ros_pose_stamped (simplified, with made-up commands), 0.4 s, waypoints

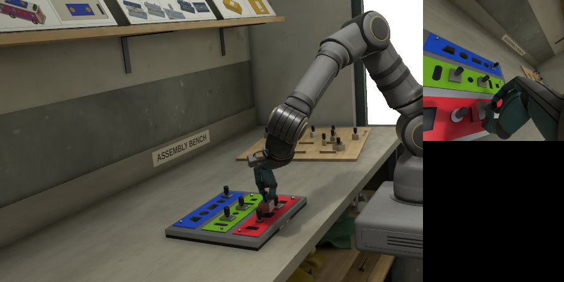R 346 260 62, 2 -3 -100, 75 -67 3, 3, tips 14 26 91, 15 47 92, 5 37 53. Base. Camera -130 1218 433, 52 -83 -21, -85 -51 -10
pose: {position: {x: 0.3456, y: 0.2600, z: 0.0617}, orientation: {x: 0.913, y: 0.409, z: 0.004, w: 0.016}}
gripper: {position: 0.0034}
thumb: {thumb_x: 0.0142, thumb_y: 0.0261, thumb_z: 0.0906}
index: {index_x: 0.0155, index_y: 0.0466, index_z: 0.0916}
middle: {middle_x: 0.0055, middle_y: 0.0374, middle_z: 0.0534}
base: {forward: 0.0000, left: 0.0000, turn_left: 0.000}

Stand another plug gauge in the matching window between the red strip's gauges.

pose: {position: {x: 0.3459, y: 0.2595, z: 0.0562}, orientation: {x: 0.912, y: 0.409, z: 0.003, w: 0.014}}
gripper: {position: 0.0003}
thumb: {thumb_x: 0.0146, thumb_y: 0.0312, thumb_z: 0.0882}
index: {index_x: 0.0165, index_y: 0.0408, index_z: 0.0884}
middle: {middle_x: 0.0054, middle_y: 0.0370, middle_z: 0.0540}
base: {forward: 0.0000, left: 0.0001, turn_left: 0.000}
